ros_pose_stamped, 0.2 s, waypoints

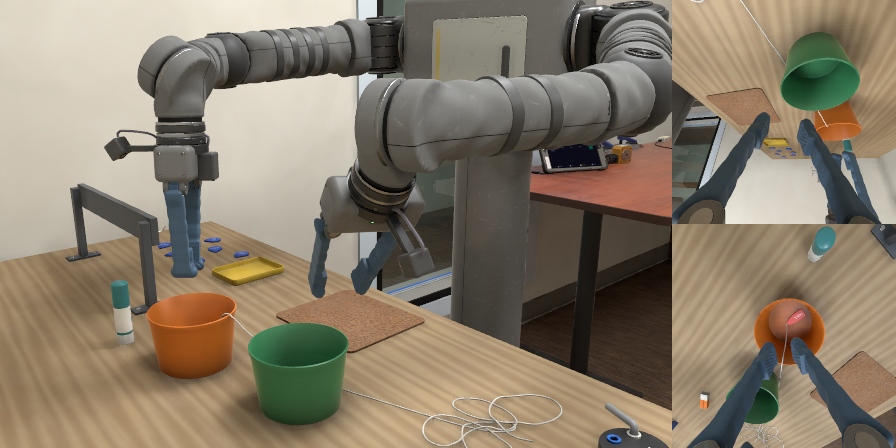R 672 -156 149, 7 3 -100, -82 -56 -7, 20. L 628 67 158, -30 -52 -80, 82 -57 7, 38. Camera 1204 485 423, -78 -57 -26, -59 81 -2
right_pose: {position: {x: 0.6723, y: -0.1564, z: 0.1489}, orientation: {x: -0.884, y: 0.466, z: -0.021, w: 0.030}}
right_gripper: {position: 0.0200}
left_pose: {position: {x: 0.6275, y: 0.0666, z: 0.1581}, orientation: {x: 0.846, y: 0.430, z: -0.263, w: 0.174}}
left_gripper: {position: 0.0384}

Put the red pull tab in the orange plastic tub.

right_pose: {position: {x: 0.6713, y: -0.1570, z: 0.1896}, orientation: {x: -0.884, y: 0.466, z: -0.019, w: 0.028}}
left_pose: {position: {x: 0.6275, y: 0.0666, z: 0.1582}, orientation: {x: 0.847, y: 0.430, z: -0.262, w: 0.174}}
